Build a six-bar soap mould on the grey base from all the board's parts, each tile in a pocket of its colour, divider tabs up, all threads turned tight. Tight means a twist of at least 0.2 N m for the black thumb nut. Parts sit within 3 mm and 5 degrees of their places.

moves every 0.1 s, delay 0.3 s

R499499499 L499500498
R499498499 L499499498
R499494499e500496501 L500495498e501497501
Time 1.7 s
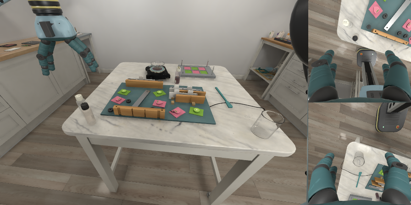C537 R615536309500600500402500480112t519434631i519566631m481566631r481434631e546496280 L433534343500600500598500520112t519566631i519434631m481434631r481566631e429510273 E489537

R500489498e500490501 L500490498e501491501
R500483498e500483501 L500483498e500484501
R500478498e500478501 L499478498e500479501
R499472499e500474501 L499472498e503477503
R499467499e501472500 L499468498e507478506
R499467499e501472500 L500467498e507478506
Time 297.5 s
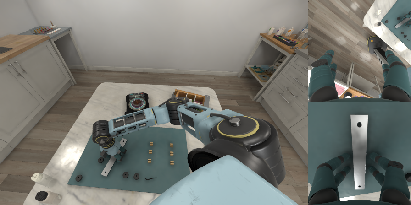C545 R449654311500600500594500466043t518471631i519529631m481529631r481471631e523589328 L378542222500600500585500553112t519566631i519434631m481434631r481566631e400522158 E457546

Rt500505500i500495500m500495500r500505500
Rt500505500i500495500m500495500r500505500
Rt500502500i500495500m500495500r500505500
Rt500503499i500495498m500495498r500504499
Rt500510496i500484494m500484494r500515495
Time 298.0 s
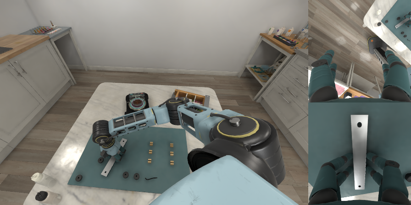C545 R449654311500600500594500466028t518478631i519522631m481522631r481478631e523589328 L378542222500600500585500553112t519566631i519434631m481434631r481566631e400522158 E457546

Rt500517493i500474488m500474488r500525489
Rt500519492i500471487m500471487r500528487
Rm500472487
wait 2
R502488500
R502475500
R504455503500501500500
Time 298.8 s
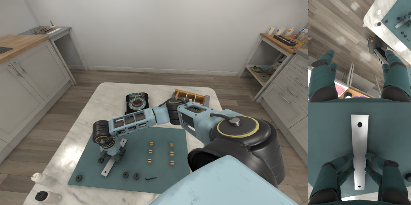C545 R449654311500600500594500466024t518480630i519520631m481520631r481480630e523589328 L378542222500600500585500553112t519566631i519434631m481434631r481566631e400522158 E457546

R509440508
R517432518
R527433528
R537445541
R546460551
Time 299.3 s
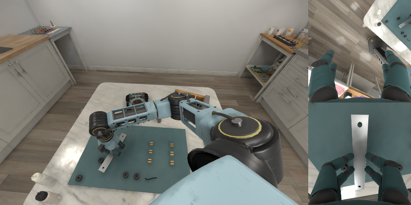C545 R450640313500600500594501465024t518480630i519520631m481520631r481480630e525585331 L378542222500600500585500553112t519566631i519434631m481434631r481566631e400522158 E457546

R552476558
R556488561
R557495562
R557498562
R556498562
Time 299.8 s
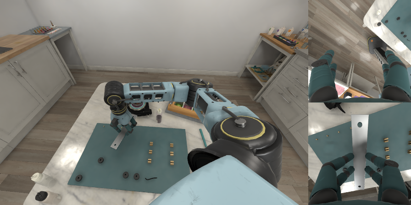C545 R466621331499600500594501465024t518480630i519520631m481520631r481480630e540574337 L378542222500600500585500553112t519566631i519434631m481434631r481566631e400522158 E457546

R556499562501501499500
R556499562
R556499562
R556499562
R556498562
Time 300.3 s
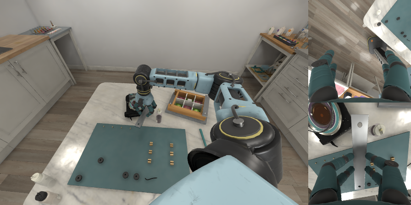C545 R489621357500600500594500465024t518480630i519520631m481520631r481480630e561566336 L378541222500600500585500553112t519566631i519434631m481434631r481566631e399522158 E457546

R556499562501501500500
R556500561
R555504561
R553509559
R546518550
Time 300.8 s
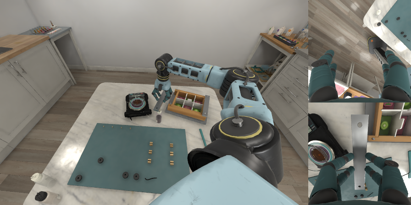C545 R512621383500600500593500464024t518480630i519520631m481520631r481480630e569562333 L378541222500600500585500553112t519566631i519434631m481434631r481566631e399522158 E457546

R536526539
R523529523
R511526511
R503517502t500517494
R500508499
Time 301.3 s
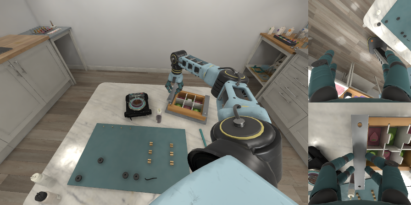C545 R531627405499600500593501464024t518480630i519520631m481520631r481480630e563564335 L378541222500600500585500553112t519566631i519434631m481434631r481566631e399522158 E457546

hold
hold
hold
R500499499
hold
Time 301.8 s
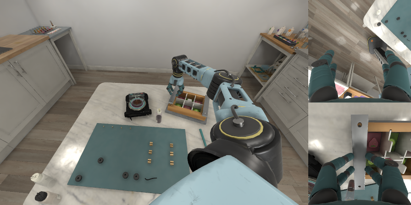C545 R533633407500600500593500464024t518480630i519520631m481520631r481480630e560566336 L378541222500600500585500553112t519566631i519434631m481434631r481566631e399522158 E457546

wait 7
R499498497
hold
hold
hold
hold
hold
hold
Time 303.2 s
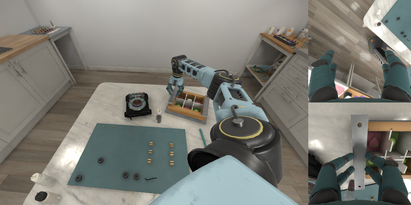C545 R532633407500600501593500464024t518480630i519520631m481520631r481480630e560566336 L378541222500600500585500553112t519566631i519434631m481434631r481566631e399522158 E457546

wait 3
R500500498
R500501498500501500500
R500502498
R500503498
R500505498
R500506499
hold
hold
